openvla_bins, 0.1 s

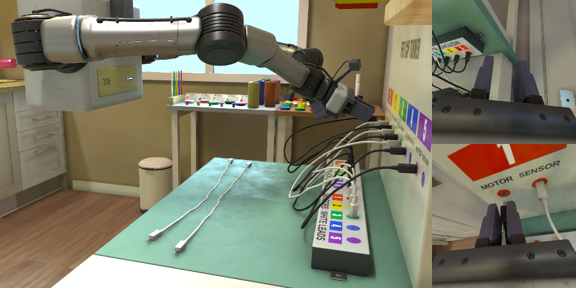R 391 -81 1053, 88 47 -7, -29 40 -87, 11. L 327 -92 1219, 28 95 -15, 78 -13 61, 30. Base. Camera 323, 1 -98 -22

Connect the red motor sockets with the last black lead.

128 128 128 128 128 128 0 128 128 128 128 128 128 82 128 128 128
